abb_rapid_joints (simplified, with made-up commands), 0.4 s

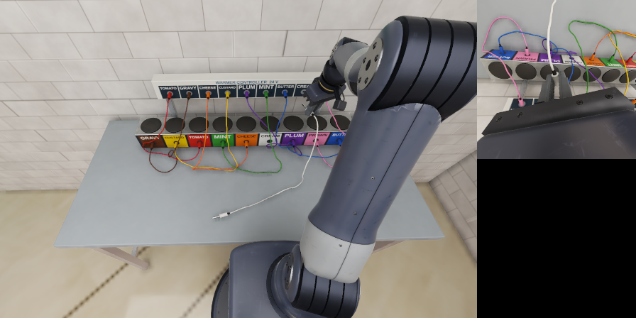R joints 14 33 77 10 60 -43, 568 -94 1067, 19 10 -98, -42 91 1, 12. Torso joints 557. Base. Head 0 55. Camera 13 153 1571, 57 0 -82, 0 -100 0
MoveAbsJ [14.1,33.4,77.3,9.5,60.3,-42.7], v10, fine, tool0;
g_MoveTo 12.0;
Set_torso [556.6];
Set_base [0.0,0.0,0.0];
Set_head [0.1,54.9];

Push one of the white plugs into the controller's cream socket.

MoveAbsJ [12.0,47.6,57.6,3.8,62.5,-15.7], v300, fine, tool0;
g_MoveTo 0.1;
Set_base [0.2,0.0,0.0];
